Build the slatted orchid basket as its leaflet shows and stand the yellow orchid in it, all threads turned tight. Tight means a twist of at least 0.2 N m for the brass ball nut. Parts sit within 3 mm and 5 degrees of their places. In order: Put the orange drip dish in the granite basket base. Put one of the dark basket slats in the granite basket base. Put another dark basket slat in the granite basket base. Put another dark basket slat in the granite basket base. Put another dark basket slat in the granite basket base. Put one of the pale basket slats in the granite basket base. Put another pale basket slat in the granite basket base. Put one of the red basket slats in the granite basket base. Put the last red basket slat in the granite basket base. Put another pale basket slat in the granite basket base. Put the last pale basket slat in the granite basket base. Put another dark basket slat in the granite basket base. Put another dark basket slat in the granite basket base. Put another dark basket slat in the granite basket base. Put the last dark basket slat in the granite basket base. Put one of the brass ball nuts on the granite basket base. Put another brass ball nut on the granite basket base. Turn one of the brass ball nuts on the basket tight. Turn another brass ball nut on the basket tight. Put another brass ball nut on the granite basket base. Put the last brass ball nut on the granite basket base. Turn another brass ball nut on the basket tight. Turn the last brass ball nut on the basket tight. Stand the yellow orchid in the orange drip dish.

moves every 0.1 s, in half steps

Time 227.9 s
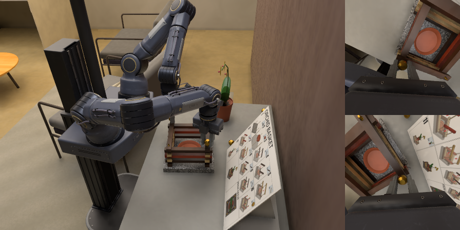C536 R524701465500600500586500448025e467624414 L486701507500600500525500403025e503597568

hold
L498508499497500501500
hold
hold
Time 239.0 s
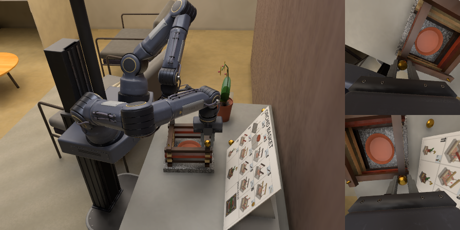C536 R524702465500600500599500484025e468627413 L486703507500600501513501401025e504598567

R497502501500612500500 L500502500499612502500
R497502501500612500500e498478510 L500502500499612502500e525532517
R497502501500612500500 L500502500498612499500
R497502501500612500500e499478513 L500502500498612499500e522532516
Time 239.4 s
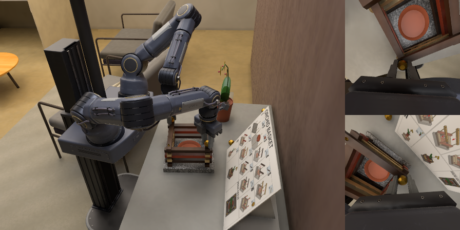C536 R524702465500600500555500416025e467622415 L486703507500600501436500423025e510605570

R497502501500612500500 L500502500498612499500
R497502501500612500500 L500502500499610502500e520532513
R497502501500612500500 L500502500499612502500
R497502503500610500500e498478514 L500502500497610501500e519534512
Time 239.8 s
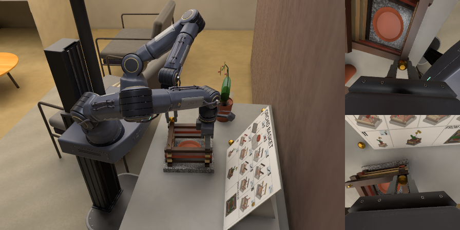C536 R524702465500600500476500403025e467617418 L486703507499600501400500494025e514612572

R497502503500614500500 L500502500498614499500
R497502503500612500500 L500502500500614500500e518534510
R497502503501610498500 L500502500500610500500
R497502503501610498500e497478516 L500502500500610500500e514532508
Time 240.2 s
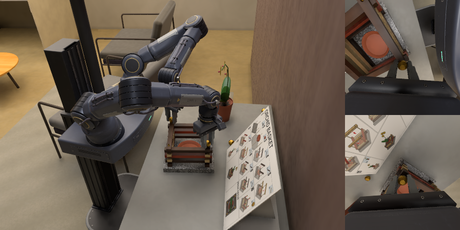C536 R524702464500600499412500453025e466612422 L486703507500600501429499570025e518619573

R498502504503612499500 L498502499499612502500
R498502504503610499500 L500502500499610502500e512532507
R498502504501612498500 L500502500500612500500
R498502504500610500510e499478523 L500502500498610499510e511530505
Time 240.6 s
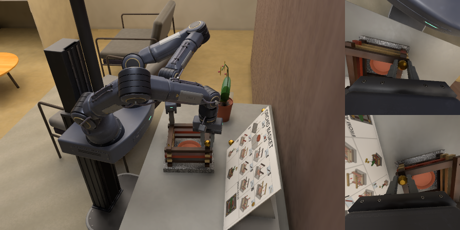C536 R524702464500600500405500532025e466607427 L486703507500600501502499600025e521626574

R498502504501596498509 L500502500498596499509
R498502504501576498500 L500502500500576500500
R498502504500516500500e498486519 L500502500500516500500e501504503
R499500502500454500500 L498502499500454500500
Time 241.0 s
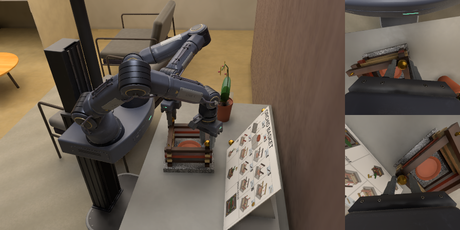C536 R524703465500600500420500560034e466603431 L487703507499600500534500594034e522630575

R500500500500412500500 L496502500500414500500e493478501
R498502499500396500500 L496502500500396500500
R498502499500388500500 L497502501501388498500e489468500
R498500499500388500500 L497502501501388498500
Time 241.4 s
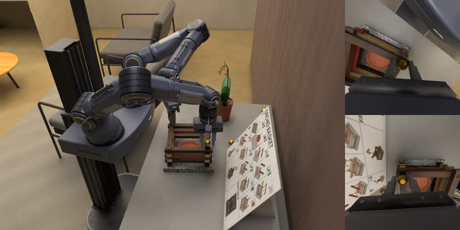C536 R524702465500600500401500488034e466607427 L486703507500600500459500591034e520624574

R497500501498390499500e500524474 L497502501500390500500e486468498
R497502501501390498500 L497500501500390500500
R498502499500388500500 L499502502500388500500e485468500
R498502499500386500500 L498502499500386500500
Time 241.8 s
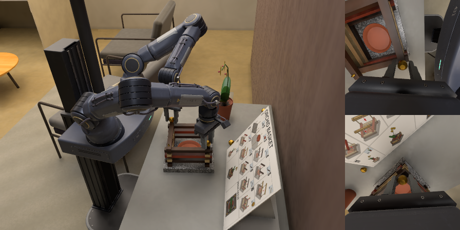C536 R524702465500600500441500419034e466612422 L486703507500600500405500532034e517617573

R499502502498388499500 L498502499500388500500e483470495
R497502501498388499500 L498500499502388501500
R497502501500388500500e503526482 L497500501500390500500e481468494
R498500499500388500500 L497502501500388500500
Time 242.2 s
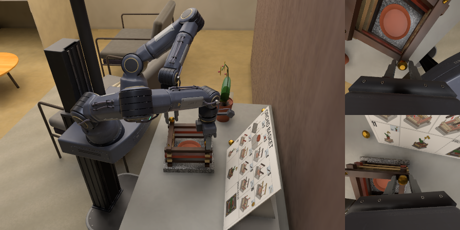C536 R524703465500600500510500401034e467617418 L486703507500600500408500461034e513610572

R498500499500390500500e503526484 L497502501500390500500e479468493
R497502501498388499500 L500502500501388498500
R499502502498388499500e504526486 L499502502500388500500e477470492
R497502501498388499500 L497502501500386500500
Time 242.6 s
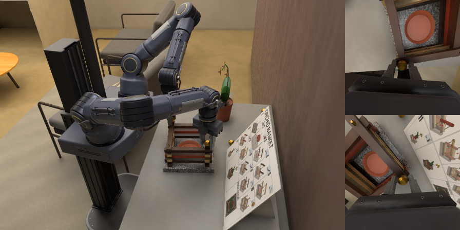C536 R524702465501600500585500448034e467622415 L486703507499600500475500403034e509603569

R500502500500390500500 L497502501500390500500e475472492
R497502501500388500500 L498500499500388500500
R497502501500388500500e504522491 L500500500500388500500e473472491
R497500501498390499466 L499502502501390498466
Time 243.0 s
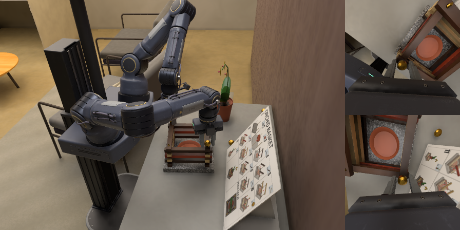C536 R524703465500600500596500526034e468627413 L487703507499600500554501416034e503597567

R499502502498404499500e503520493 L497502501500404500500e479478489
R497500501498418499500 L497502501500418500500
R497502501500452500500 L497502501500452500500
R498502499500482500500 L497502501500482500500
